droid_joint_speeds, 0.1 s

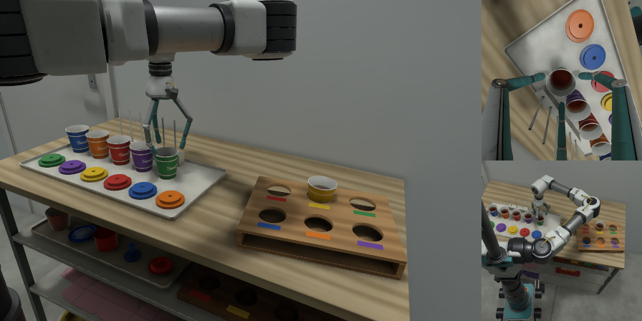R joints 94 49 -99 102 -91 82 125, 492 -171 106, 0 0 -100, -31 95 0, 81, tips 0 -47 200, 41 23 200, -40 23 200. Torso joints 375. Base. Camera -289 -568 478, 88 19 -43, 23 -97 5

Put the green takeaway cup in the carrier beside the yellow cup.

[-0.11, 0.00, -0.04, 0.00, -0.10, -0.10, 0.01, 0.58, 0.000, 0.026, 0.000, -0.016, -0.004, 0.000, 0.021, -0.018, 0.000, 0.000, 0.000, 0.000, 0.00]
